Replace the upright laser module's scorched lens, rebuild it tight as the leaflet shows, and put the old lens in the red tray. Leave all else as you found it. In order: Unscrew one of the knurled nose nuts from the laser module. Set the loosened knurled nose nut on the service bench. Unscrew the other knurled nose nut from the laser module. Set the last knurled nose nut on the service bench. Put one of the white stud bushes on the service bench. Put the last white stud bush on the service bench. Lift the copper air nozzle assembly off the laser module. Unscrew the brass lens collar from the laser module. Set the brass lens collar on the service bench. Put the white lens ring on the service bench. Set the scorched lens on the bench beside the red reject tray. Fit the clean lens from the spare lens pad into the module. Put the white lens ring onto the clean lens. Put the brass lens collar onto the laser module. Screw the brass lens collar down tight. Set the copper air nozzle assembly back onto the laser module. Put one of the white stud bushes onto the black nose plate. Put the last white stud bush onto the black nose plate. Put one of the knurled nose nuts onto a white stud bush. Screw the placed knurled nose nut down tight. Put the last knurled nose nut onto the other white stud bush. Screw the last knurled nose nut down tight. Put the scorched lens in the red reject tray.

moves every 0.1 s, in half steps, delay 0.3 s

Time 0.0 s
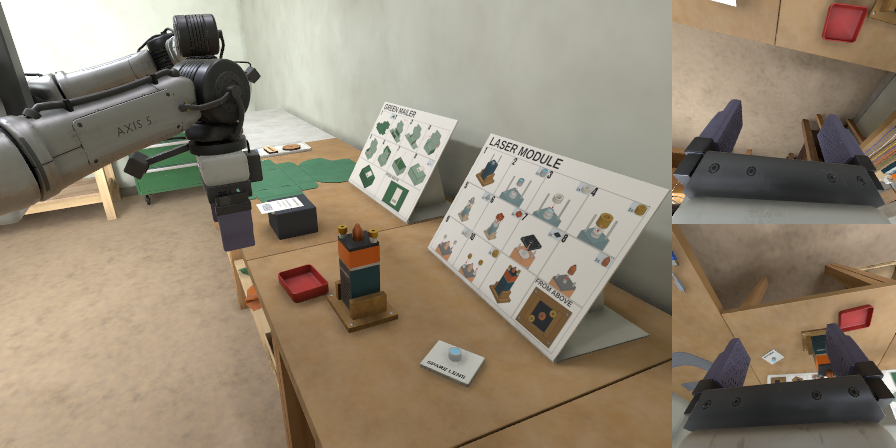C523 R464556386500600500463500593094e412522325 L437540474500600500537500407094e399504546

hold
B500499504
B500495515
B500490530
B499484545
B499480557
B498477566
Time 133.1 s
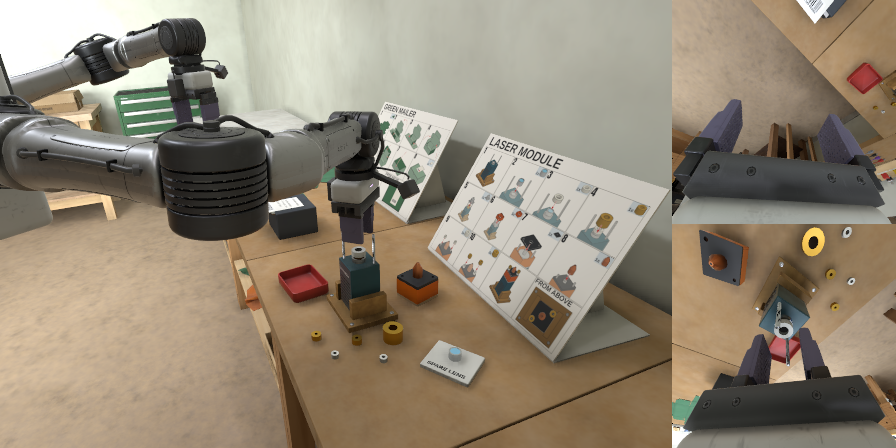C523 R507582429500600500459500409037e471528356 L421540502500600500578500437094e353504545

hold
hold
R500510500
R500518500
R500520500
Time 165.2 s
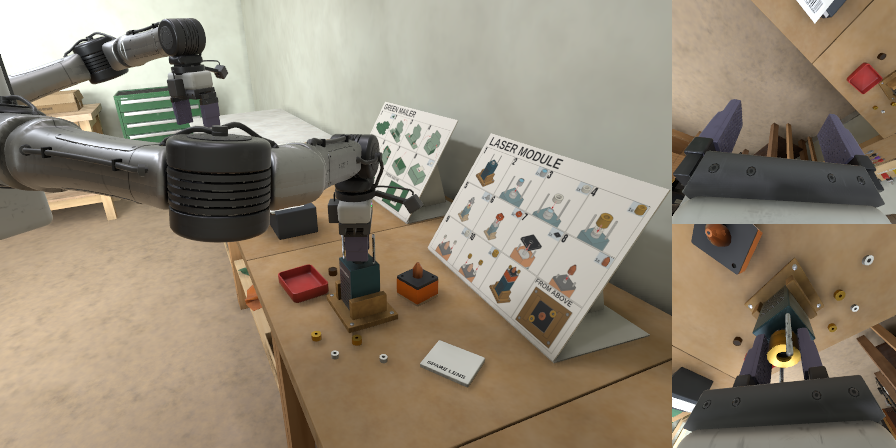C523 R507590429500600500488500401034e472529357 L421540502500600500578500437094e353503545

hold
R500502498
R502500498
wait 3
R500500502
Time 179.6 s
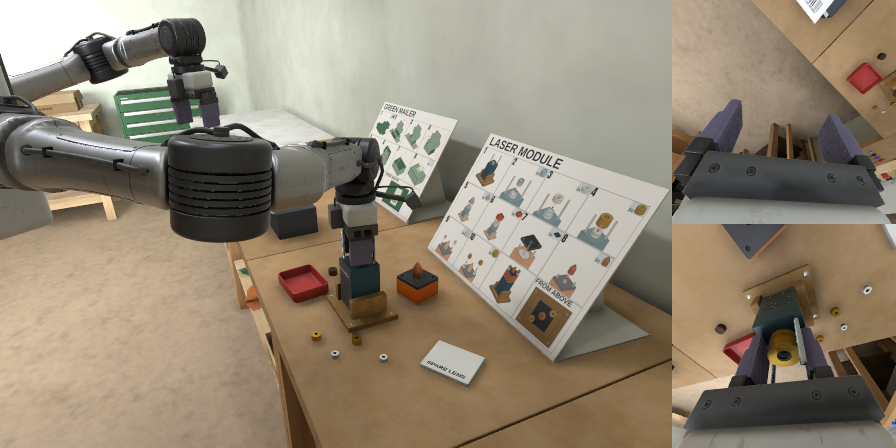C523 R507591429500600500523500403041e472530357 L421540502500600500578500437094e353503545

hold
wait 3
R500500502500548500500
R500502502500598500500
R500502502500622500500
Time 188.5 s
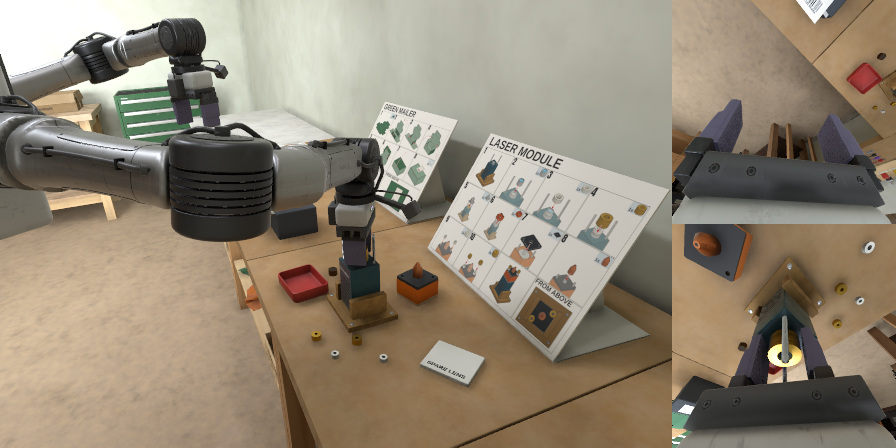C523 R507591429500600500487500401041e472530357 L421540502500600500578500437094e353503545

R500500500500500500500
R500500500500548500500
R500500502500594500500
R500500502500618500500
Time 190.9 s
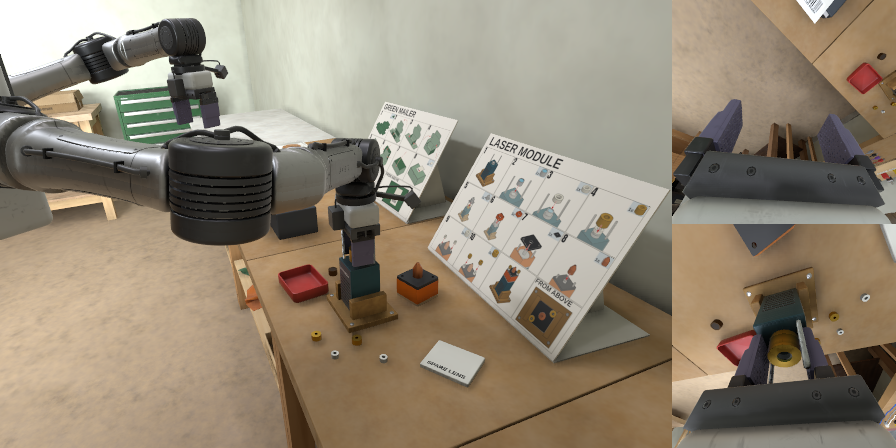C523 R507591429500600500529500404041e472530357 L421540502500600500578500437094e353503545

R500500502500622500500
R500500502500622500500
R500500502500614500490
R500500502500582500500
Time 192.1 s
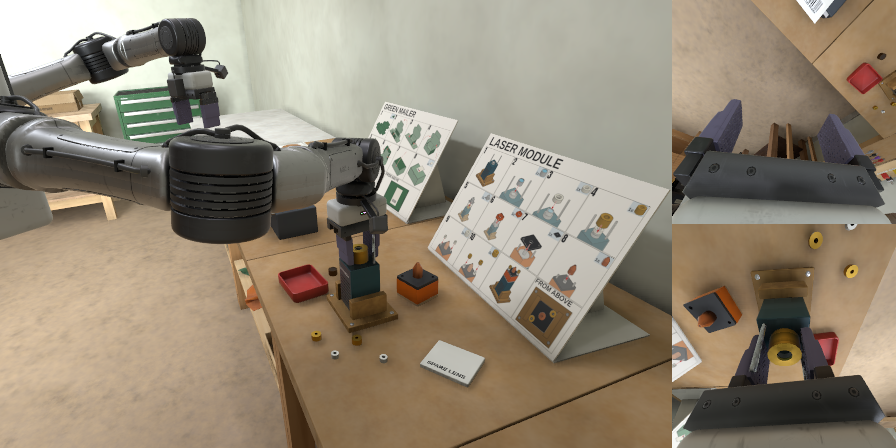C523 R507591430500600500416500446041e472530357 L421540502500600500578500437094e353503545

R500500498500388500500
R500498500500418500500
R500500500500452500485
R500500500500478500500
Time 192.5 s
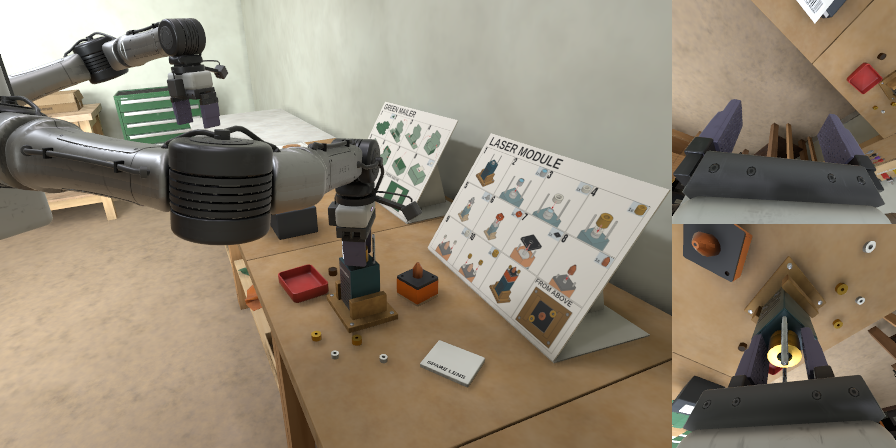C523 R507592429500600500487500401041e472530357 L421540502500600500578500437094e353503545

hold
hold
hold
hold
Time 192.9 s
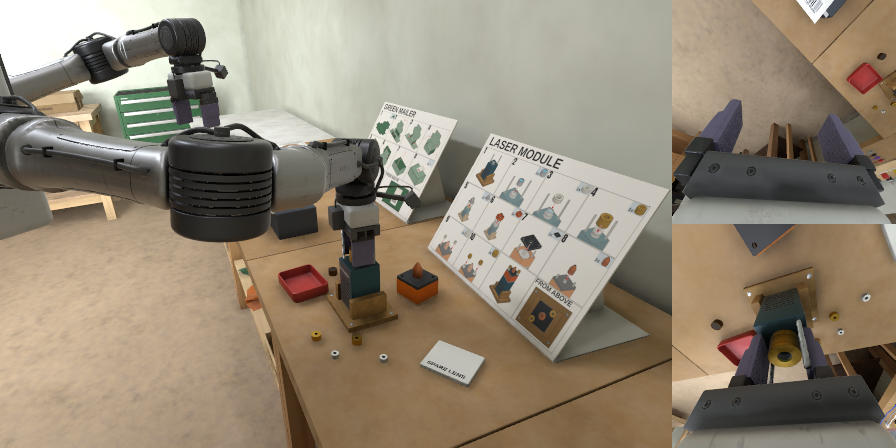C523 R507591429500600500529500404041e472530357 L421540502500600500578500437094e353503545

hold
hold
R500500502500548500500
R500500502500598500500
R500500502500620498500
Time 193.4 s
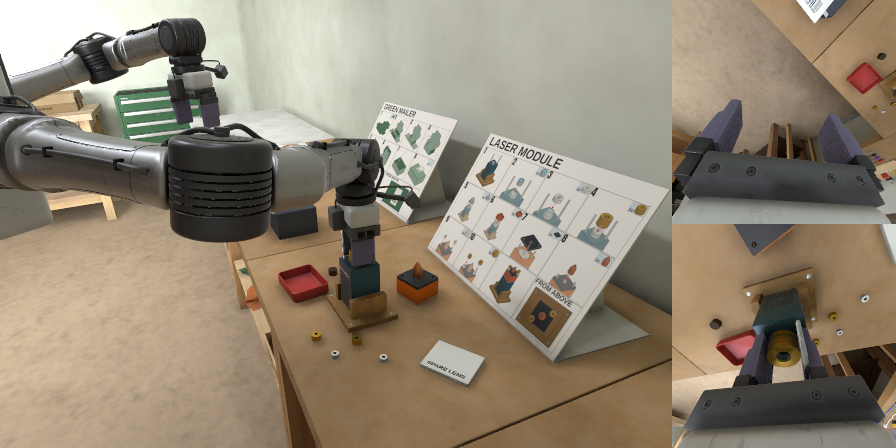C523 R507591429500600500529500404034e472530357 L421540501500600500578500437094e353503545

R500500502500622498500
R500500502500622500500
R500500502500614500500
R500500502500582500500
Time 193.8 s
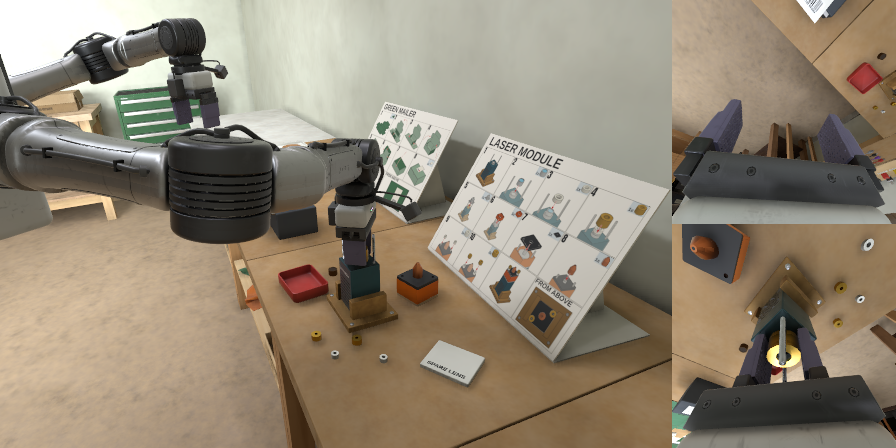C523 R507591429500600500463500407034e472530357 L421540501500600500578500437094e353503545

R500500502500546500510
R500500502500520500507
R500500502500500500500
R500500502500454500500e502492500
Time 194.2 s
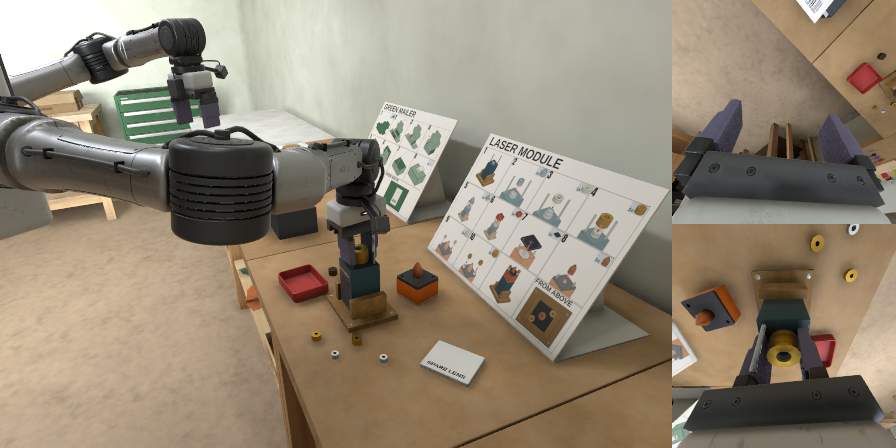C523 R507591429500600500412500452034e472530357 L421540501500600500578500437094e353503545

R500500500500406500500
R500498498500382500500
R497502497500378500500
R500500498500378500500
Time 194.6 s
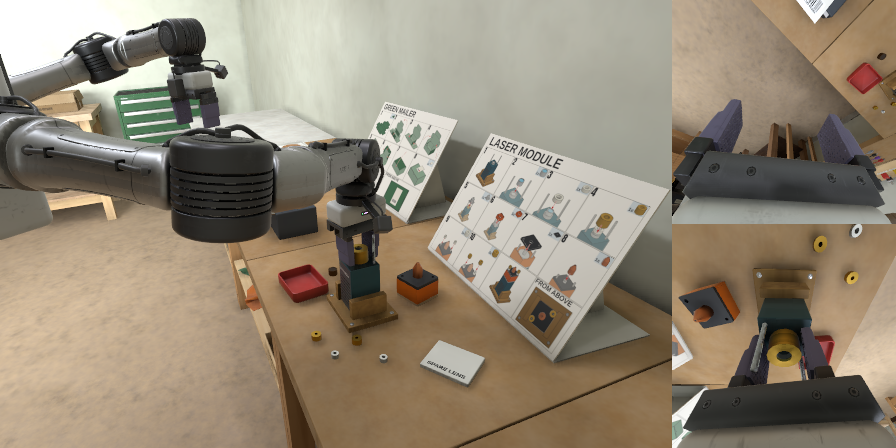C523 R507592429500600500416500446041e472530357 L421540502500600500578500437094e353503545

R500500500500386500500
R500500500500418500500
R500500500500454500483
R500500500500480500500
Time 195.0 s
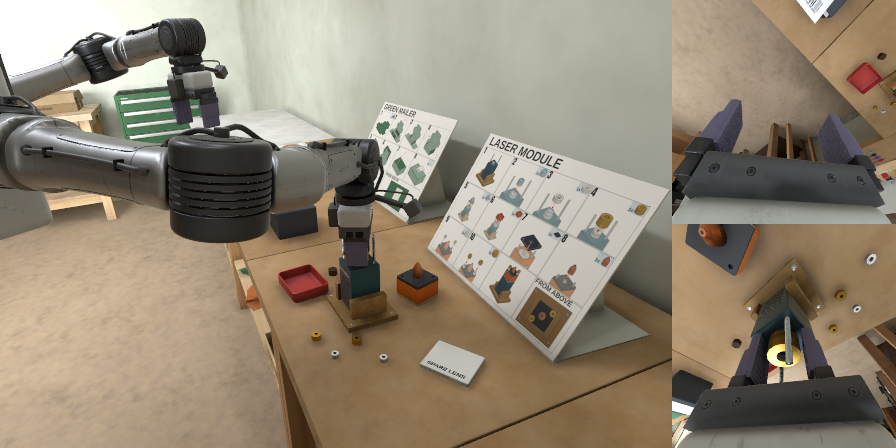C523 R507591429500600500498500400041e472530357 L421540502500600500578500437094e353503545

R500500500500500500500
R500500500500548500500
R500500500500594500500
R500500502500618500500
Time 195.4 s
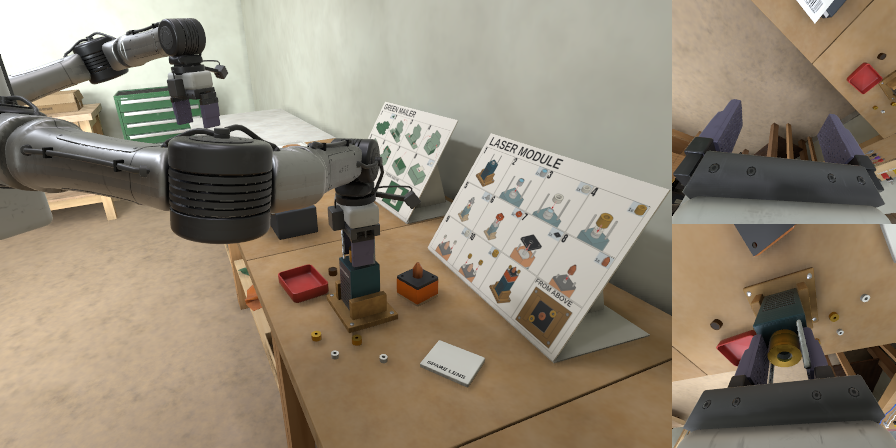C523 R507591429500600500528500404041e472530357 L421540502500600500578500437094e353503545

R500500502500622500500
R500500502500620500500e502496502
R500500502500614500500
R500500502500584500500
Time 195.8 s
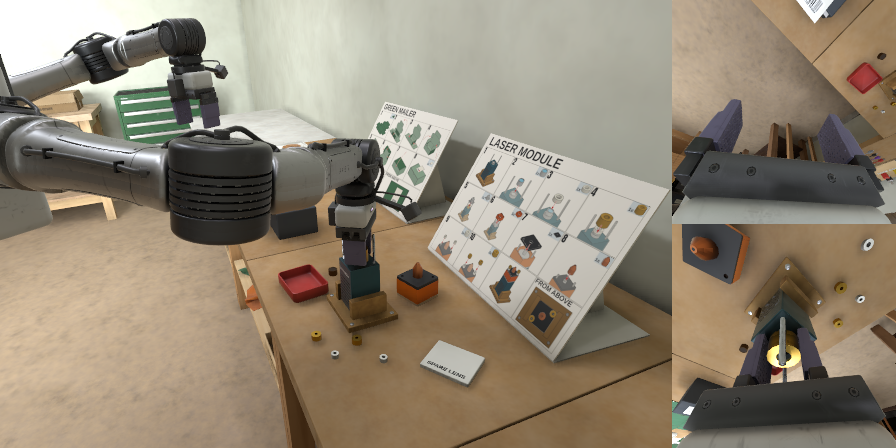C523 R507592429500600500463500407034e472530357 L421540501500600500578500437094e353503545

R500500502500548500510
R500500502500524500507
R500500500500504500500
R500500500500458500500
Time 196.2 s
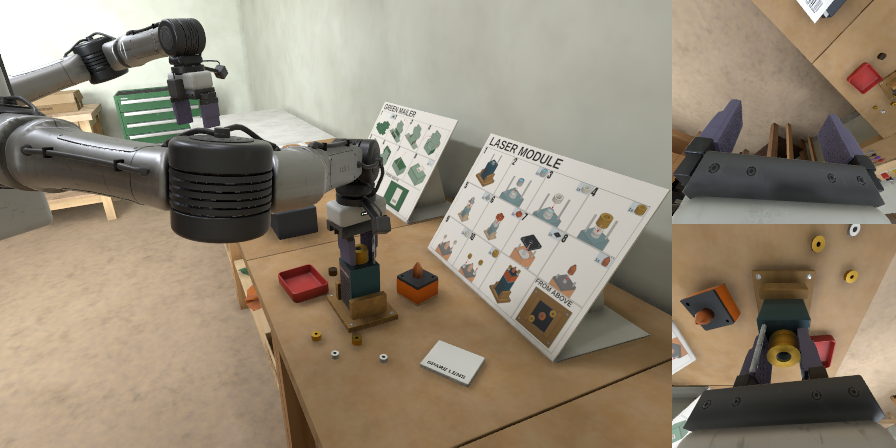C523 R507592429500600500413500451034e472530357 L421540501500600500578500437094e353503545

R500500500500410500500
R500500500500384500500
R500500498500378500500
R500500498500380500500
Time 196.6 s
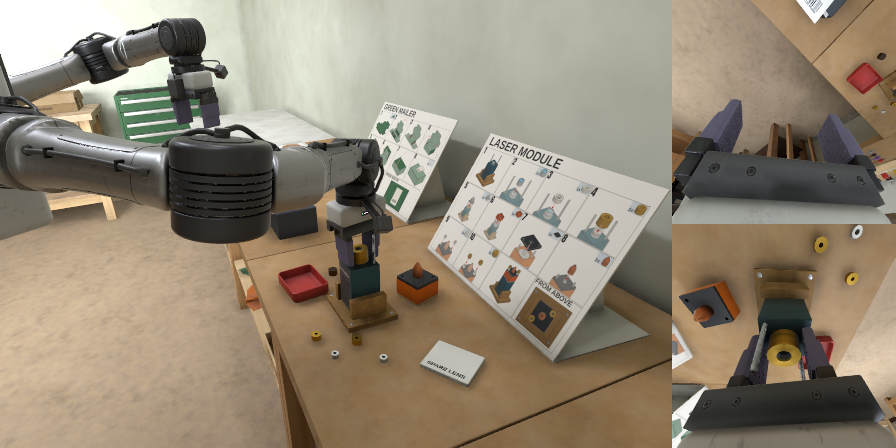C523 R507592429500600500422500437042e472530357 L421540502500600500578500437094e353503545

R500500498500388500500
R500500500500418500500e502492500
R500500500500454500483
R500498500500480500500
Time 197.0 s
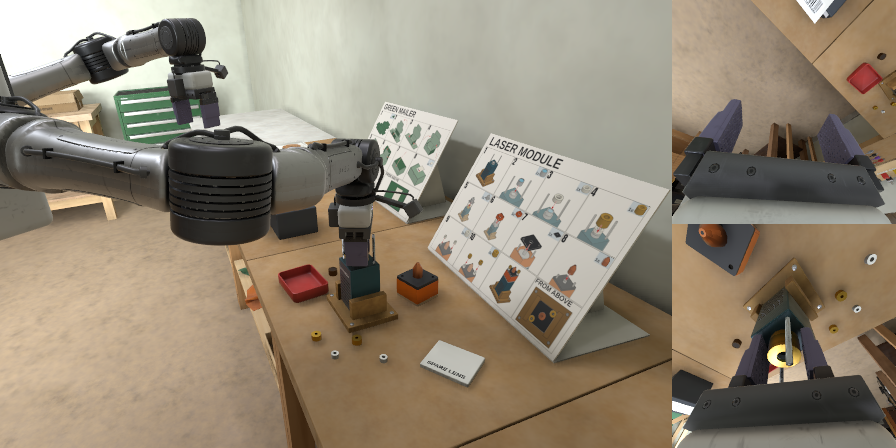C523 R507592429500600500497500400040e472530357 L421540502500600500578500437094e353503545

R500500500500500500500
R500500500500548500500
R500500500500594500500
R500500502500618500500
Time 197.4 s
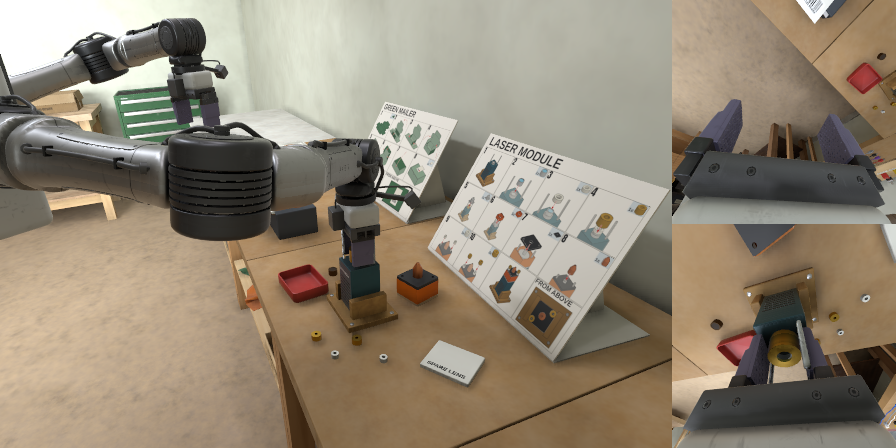C523 R507591429500600500528500404040e472529357 L421540502500600500578500437094e353503545

R500500502500624500500
R500500502500624500500
R500500502500616500500
R500500502500584500500
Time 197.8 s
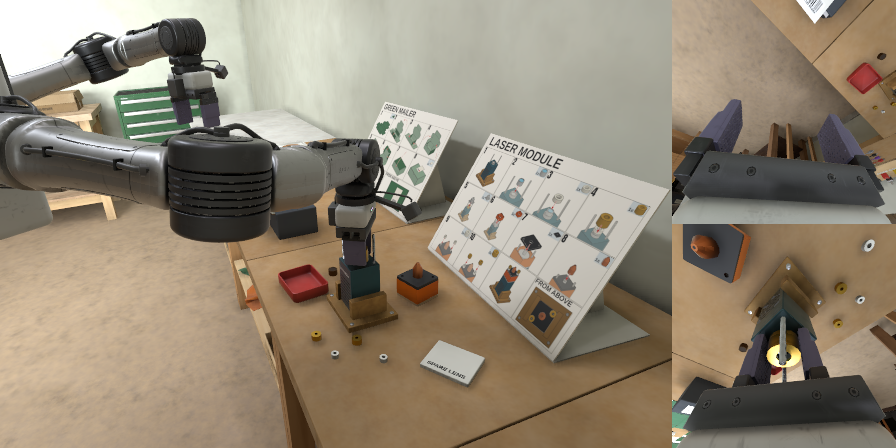C523 R507591429500600500464500407035e472530357 L421540501500600500578500437094e353503545

R500500502500548500500
R500500500500522500500
R500500500500510500500
R500500500500508500500
